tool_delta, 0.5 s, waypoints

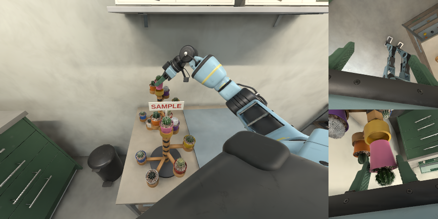R -31 277 574, -69 71 16, -23 0 -97, 51. L -472 170 -78, 0 100 0, 68 0 73, 110. Base. Head -32 40. Camera 590, 0 64 77, 100 0 0

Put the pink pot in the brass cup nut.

R512499513500500500487 L500500500 B500500500
